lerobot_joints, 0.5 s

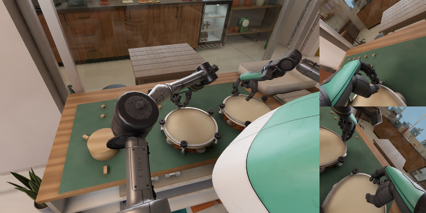R joints 117 66 -82 99 90 -68 8, 629 -269 122, -1 0 -100, 90 43 -1, 36, tips 15 21 124, 24 73 126, 7 72 125, -10 40 66, -22 39 60. L joints 129 4 -107 68 77 -88 98, 683 -4 86, 0 0 -100, -81 -59 0, 21, tips 15 -29 125, 24 -65 126, 6 -64 126, -10 -40 66, -22 -39 60. Torso joints 113. Base. Camera 112 214 569, 75 -16 -64, -22 -98 -1
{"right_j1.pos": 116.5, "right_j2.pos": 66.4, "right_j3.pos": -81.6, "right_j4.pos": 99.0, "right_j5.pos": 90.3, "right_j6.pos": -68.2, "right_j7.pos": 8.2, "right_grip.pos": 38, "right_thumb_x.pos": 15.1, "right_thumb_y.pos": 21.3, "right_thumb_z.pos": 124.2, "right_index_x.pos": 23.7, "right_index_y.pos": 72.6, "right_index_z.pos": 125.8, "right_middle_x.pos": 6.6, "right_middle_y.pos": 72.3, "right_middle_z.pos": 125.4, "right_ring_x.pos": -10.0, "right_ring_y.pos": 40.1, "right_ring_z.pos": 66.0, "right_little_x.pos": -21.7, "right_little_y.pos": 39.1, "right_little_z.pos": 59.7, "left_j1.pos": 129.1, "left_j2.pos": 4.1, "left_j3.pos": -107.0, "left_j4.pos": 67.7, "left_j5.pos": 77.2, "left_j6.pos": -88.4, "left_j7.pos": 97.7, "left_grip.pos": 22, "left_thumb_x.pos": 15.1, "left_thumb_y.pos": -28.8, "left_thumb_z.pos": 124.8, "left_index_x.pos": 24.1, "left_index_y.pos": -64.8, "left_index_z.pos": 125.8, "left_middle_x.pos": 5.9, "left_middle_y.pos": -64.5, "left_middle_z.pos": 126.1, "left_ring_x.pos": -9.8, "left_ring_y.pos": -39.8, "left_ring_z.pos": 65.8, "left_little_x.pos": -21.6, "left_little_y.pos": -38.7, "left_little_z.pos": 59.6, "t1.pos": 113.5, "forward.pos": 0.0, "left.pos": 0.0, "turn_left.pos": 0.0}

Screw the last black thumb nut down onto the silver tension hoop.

{"right_j1.pos": 116.6, "right_j2.pos": 66.4, "right_j3.pos": -81.5, "right_j4.pos": 99.0, "right_j5.pos": 90.4, "right_j6.pos": -68.3, "right_j7.pos": 8.1, "right_grip.pos": 38, "right_thumb_x.pos": 15.3, "right_thumb_y.pos": 20.8, "right_thumb_z.pos": 124.9, "right_index_x.pos": 23.7, "right_index_y.pos": 72.6, "right_index_z.pos": 125.8, "right_middle_x.pos": 6.6, "right_middle_y.pos": 72.3, "right_middle_z.pos": 125.3, "right_ring_x.pos": -10.1, "right_ring_y.pos": 40.3, "right_ring_z.pos": 65.3, "right_little_x.pos": -21.5, "right_little_y.pos": 39.2, "right_little_z.pos": 59.8, "left_j1.pos": 128.2, "left_j2.pos": 18.4, "left_j3.pos": -104.4, "left_j4.pos": 81.8, "left_j5.pos": 75.6, "left_j6.pos": -66.7, "left_j7.pos": 65.7, "left_grip.pos": 2, "left_thumb_x.pos": 17.1, "left_thumb_y.pos": -50.9, "left_thumb_z.pos": 117.3, "left_index_x.pos": 22.2, "left_index_y.pos": -52.4, "left_index_z.pos": 122.0, "left_middle_x.pos": 5.7, "left_middle_y.pos": -51.4, "left_middle_z.pos": 120.4, "left_ring_x.pos": -9.8, "left_ring_y.pos": -40.3, "left_ring_z.pos": 63.3, "left_little_x.pos": -20.6, "left_little_y.pos": -39.7, "left_little_z.pos": 57.6, "t1.pos": 112.7, "forward.pos": -0.1, "left.pos": -0.1, "turn_left.pos": 0.0}
